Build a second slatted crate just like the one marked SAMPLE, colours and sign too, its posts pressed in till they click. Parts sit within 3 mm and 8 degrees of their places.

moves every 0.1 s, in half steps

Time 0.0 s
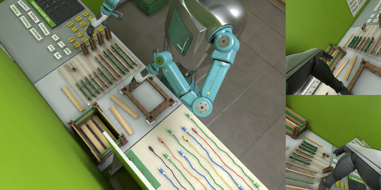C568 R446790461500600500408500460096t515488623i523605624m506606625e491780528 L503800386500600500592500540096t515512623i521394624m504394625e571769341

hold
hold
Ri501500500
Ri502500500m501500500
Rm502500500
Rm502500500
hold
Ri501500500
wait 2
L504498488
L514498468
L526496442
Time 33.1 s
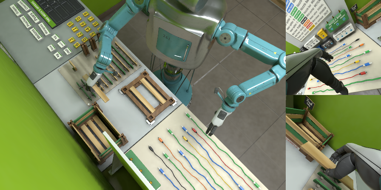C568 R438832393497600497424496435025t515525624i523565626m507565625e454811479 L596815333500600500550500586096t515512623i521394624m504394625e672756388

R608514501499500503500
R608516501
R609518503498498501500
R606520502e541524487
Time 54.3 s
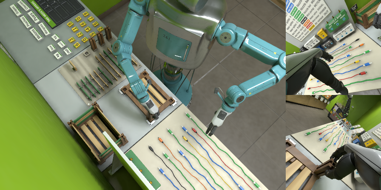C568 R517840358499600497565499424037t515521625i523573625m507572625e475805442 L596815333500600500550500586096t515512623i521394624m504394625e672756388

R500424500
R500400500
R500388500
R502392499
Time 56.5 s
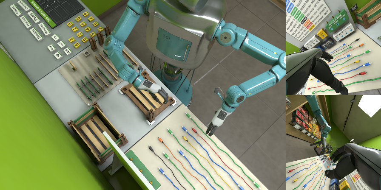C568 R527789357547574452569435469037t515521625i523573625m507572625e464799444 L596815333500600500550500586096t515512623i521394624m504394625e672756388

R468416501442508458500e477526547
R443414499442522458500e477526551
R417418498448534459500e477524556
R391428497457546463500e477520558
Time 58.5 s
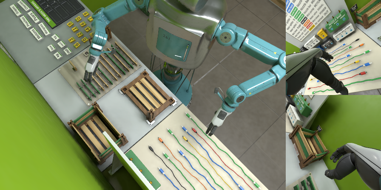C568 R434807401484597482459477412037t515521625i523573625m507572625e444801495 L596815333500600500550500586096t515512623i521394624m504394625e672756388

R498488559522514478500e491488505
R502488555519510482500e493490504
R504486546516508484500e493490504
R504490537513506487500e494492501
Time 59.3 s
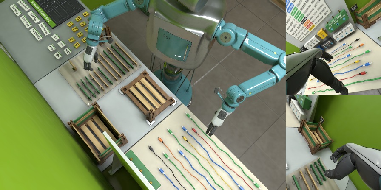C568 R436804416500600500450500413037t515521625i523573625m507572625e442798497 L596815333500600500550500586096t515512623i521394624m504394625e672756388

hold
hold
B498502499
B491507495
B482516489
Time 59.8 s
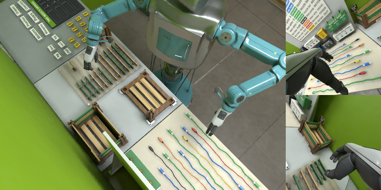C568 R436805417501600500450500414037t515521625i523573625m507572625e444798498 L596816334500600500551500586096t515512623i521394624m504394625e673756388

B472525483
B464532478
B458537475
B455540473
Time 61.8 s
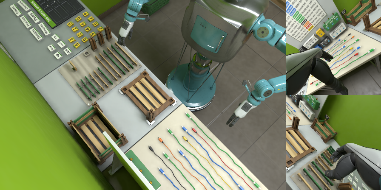C568 R481804456500600500435500424039t515520625i523574625m507574626e504797534 L626815344500600500565500576096t515512623i521394624m504394625e711756384

R422522537500506500500
R411530542500506500500
R412534543500506500500
R414538542501508502500
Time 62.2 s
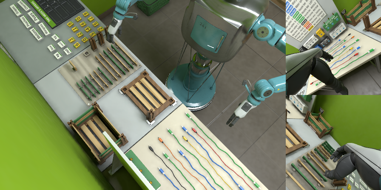C568 R463809464501600500432501427040t515519625i523575625m507574626e506795540 L626815344500600500565500576096t515512623i521394624m504394625e711756384

R414540542499508503500
R414542542499506503500
R414544542501506502500
R415544541501508502500
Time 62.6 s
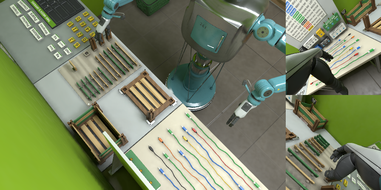C568 R445818473501600500428500431040t515519625i523575625m507574626e506795541 L626815344500600500565500576096t515512623i521394624m504394625e711756384

R417546540501508502500
R419550539501506502500
R424550536501506502500
R445544526
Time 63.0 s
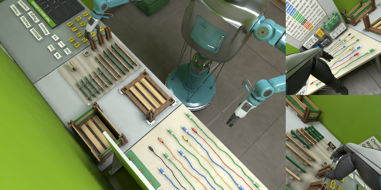C568 R427829482501600500425501434040t515519625i523575625m507574626e503794536 L626815344500600500565500576096t515512623i521394624m504394625e711756384

R467532515499502503500
R484518505
hold
R499502498500502500500
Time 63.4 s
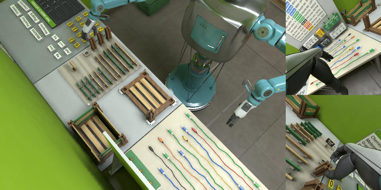C568 R423833484500600500424500435040t515519625i523575625m507574626e503794534 L626815344500600500565500576096t515512623i521394624m504394625e711756384

hold
R500500500500500500500
hold
hold
R497508499
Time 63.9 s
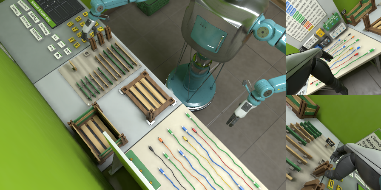C568 R423833484500600500424500435040t515519625i523575625m507574626e503794534 L626815344500600500565500576096t515512623i521394624m504394625e711756384

R495518499
R496530498
R499536498
R500534500
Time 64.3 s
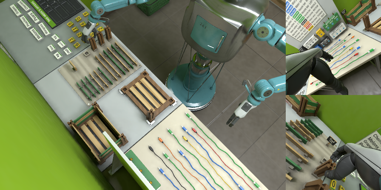C568 R422840484500600500424500435040t515519625i523575625m507574626e503795532 L626815344500600500565500576096t515512623i521394624m504394625e711756384

R501526502
R500514500
R500504500
hold
Rt500504500i500497500m500497500
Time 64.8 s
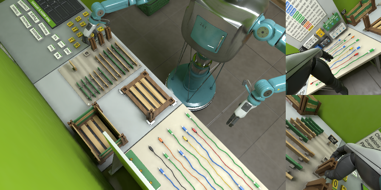C568 R422842484500600500424500435040t515519625i523575625m507574626e504797531 L626815344500600500565500576096t515512623i521394624m504394625e711756384

Rt500506500i500495500m500494500
Rt500506500
Rt500505500i500495500m500494500
Rt500505500i500495500m500494500
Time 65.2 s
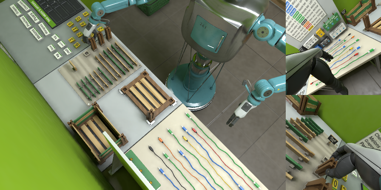C568 R422842484500600500424500435029t515525625i523570625m507568626e504797531 L626815344500600500565500576096t515512623i521394624m504394625e711756384

Rt500502500i500495500m500494500
Rt500500499i500498500m500500499
Rt501509498i500498499m499496498
Rt501517495i500495498m499494497
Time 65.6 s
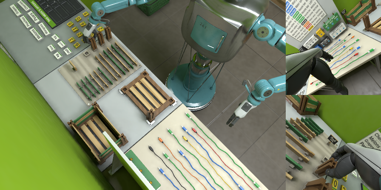C568 R422842484500600500424500435026t515525625i523567625m507566625e504796531 L626815344500600500565500576096t515512623i521394624m504394625e711756384

Rt502521494i499492498m499491497
R500500500m500490497
Rt501518495i499491498
hold
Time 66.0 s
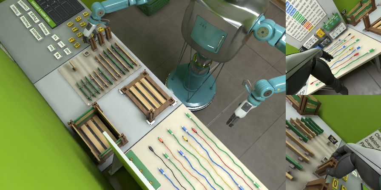C568 R422842484500600500424500435023t515528624i524567625m507566626e504797531 L626815344500600500565500576096t515512623i521394624m504394625e711756384

Rm499490496
hold
R500498500
R500484500
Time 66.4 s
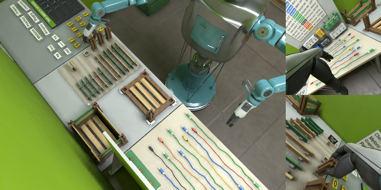C568 R422842484500600500424500435023t515527624i524566625m506566625e504797531 L626815344500600500565500576096t515512623i521394624m504394625e711756384

R503466498
R519454484
R542452468
R563460453
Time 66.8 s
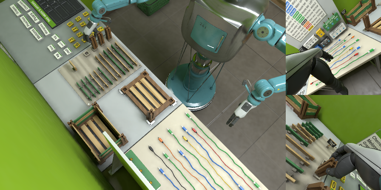C568 R426834480500600500424500435023t515527624i524566625m506566625e504796534 L626815344500600500565500576096t515512623i521394624m504394625e711756384

R576472440
R584484434
R586488433
R586492433
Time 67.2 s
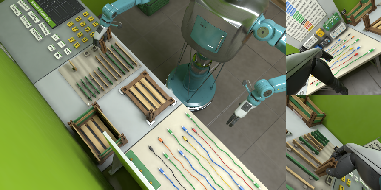C568 R443829467499600500424500435023t515527624i524566625m506566625e507800536 L626815344500600500565500576096t515512623i521394624m504394625e711756384

R586494433
R586496433
R586496433
R587498434
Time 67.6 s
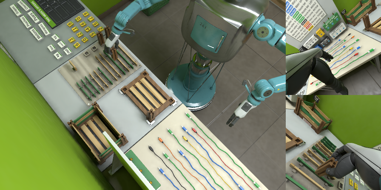C568 R462828453500600500424500435023t515527624i524566625m506566625e510805530 L626815344500600500565500576096t515512623i521394624m504394625e711756384

R584498434
R586500433
R586502433
R586502433
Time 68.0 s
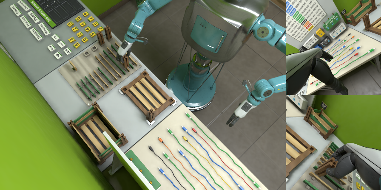C568 R480828439500600500424500435023t515527624i524566625m506566625e513811520 L626815344500600500565500576096t515512623i521394624m504394625e711756384

R586502433
R586502433
R586504433
R585504435
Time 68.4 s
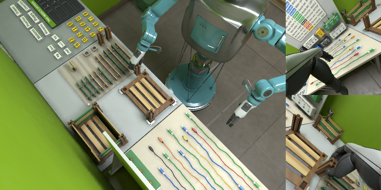C568 R498829425500600500424500435023t515527624i524566625m506566625e519815505 L626815344500600500565500576096t515512623i521394624m504394625e711756384

R585504435
R586506433
R586508433
R586508433e520486437
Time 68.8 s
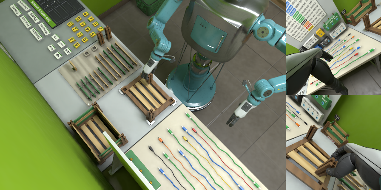C568 R517830410500600500424500435023t515527624i524566625m506566625e527817491 L626815344500600500565500576096t515512623i521394624m504394625e711756384

R587508434e505472439
R585510435e519476438
R585512435
R585512435499498498500
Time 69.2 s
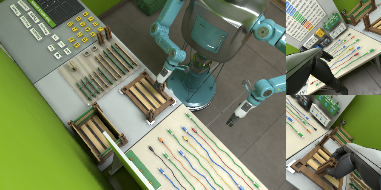C568 R535833397500600500424500435023t515527624i524566625m506566625e532812477 L626815344500600500565500576096t515512623i521394624m504394625e711756384

R581514437e547482442
R562516451e524476455
R538514470e508478470
R517510485e498484485
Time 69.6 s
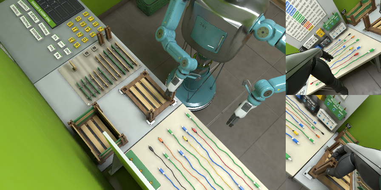C568 R548836386500600500424500435023t515527624i524566625m506566625e539808467 L626816344500600500565500576096t515512623i521394624m504394625e711756384

R507504496e491490493
R502500499e489492497
Re491492496
hold
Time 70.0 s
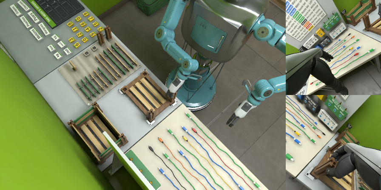C568 R549836385500600500424500435023t515527624i524566625m506566625e537806466 L626815344500600500565500576096t515512623i521394624m504394625e711756384

hold
hold
R497504499498498501500
R496508500498496504500
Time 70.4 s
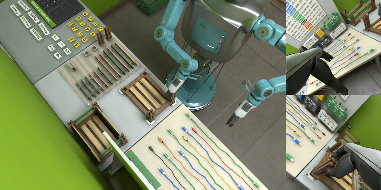C568 R549837385500600499425499434023t515527624i524566625m506566625e537806466 L626815344500600500565500576096t515512623i521394624m504394625e711756384

R497512499
R500512500i498491497m500491497
R500512500
R500512500
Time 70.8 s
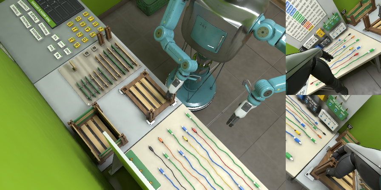C568 R549839385499600499425498433023t515527624i523566625m507566625e537807467 L626815344500600500565500576096t515512623i521394624m504394625e711756384

R500510500
hold
hold
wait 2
R500506500t502526491i499487496m499487495
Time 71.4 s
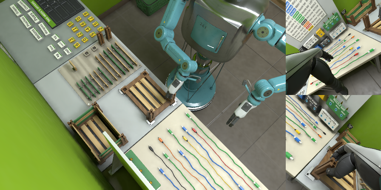C568 R549840385499600499425498433023t515527624i523566625m507566626e537807468 L626815344500600500565500576096t515512623i521394624m504394625e711756384

R500510500t502530489i499485495m499485494
R500514500500498500500t502531488
R500516500i498485495m499485493
R500518500t503530488
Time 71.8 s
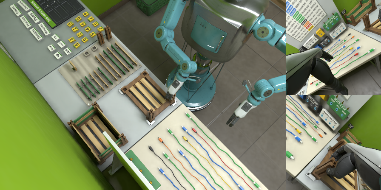C568 R549842385499600498426498433022t514528624i524566625m507566625e537808468 L626815344500600500565500576096t515512623i521394624m504394625e711756384

R500522500501500502500
R498528501
R499528503
R499514503
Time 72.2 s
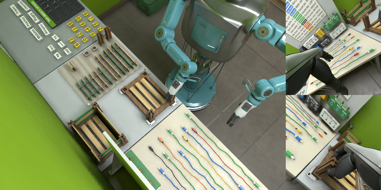C568 R549844385498600498426497433021t514528624i523565625m506565625e538808469 L626815344500600500565500576096t515512623i521394624m504394625e711756384

R499502503t505531488i499486496
R498494501
R498486501
R500486500e489488493
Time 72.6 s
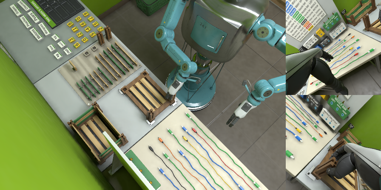C568 R549843385498600499426498433022t514528624i524565625m506565625e537808468 L626816344500600500565500576096t515512623i521394624m504394625e711756384

R500490500e486484492
Re488486496
hold
hold
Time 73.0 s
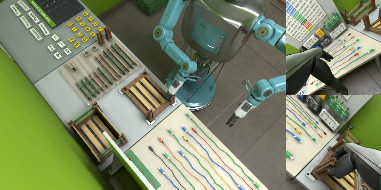C568 R549842385498600499426497433022t514529624i524566625m506566625e535806467 L626815344500600500565500576096t515512623i521394624m504394625e711756384

hold
R500504500
R501510502t503523492i498489496m499488495
R501508502t501508498i499496499m500496499
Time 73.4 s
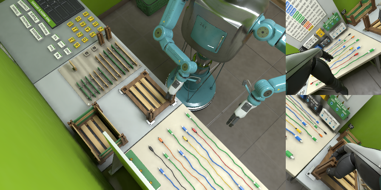C568 R549843385498600499426498433022t514528624i524566625m506566625e535806468 L626815344500600500565500576096t515512623i521394624m504394625e711756384

Rt500499500i500501500m500501500
Rt500499500
Rt500499500i500502500m500502500
Rt500499500i500502500m500502500
Rt500495500i500506500m500506500
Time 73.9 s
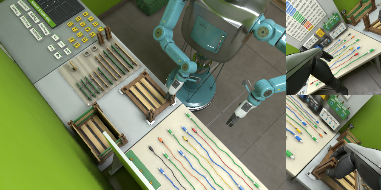C568 R549843385498600499426498433028t514525624i524568625m506568625e535806468 L626815344500600500565500576096t515512623i521394624m504394625e711756384

Rt500495500i500505500m500505500
Rt501496500i500503500m500503500
Rt501499500
hold
hold
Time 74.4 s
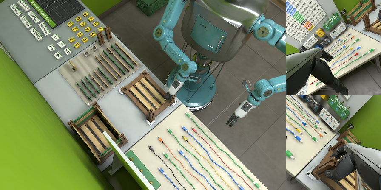C568 R549843385498600499426498433037t515520624i524573625m507573625e535806468 L626815344500600500565500576096t515512623i521394624m504394625e711756384

R500480500
R497460502t500498500i500502500m500502500e486484492
R477450521
R454454544
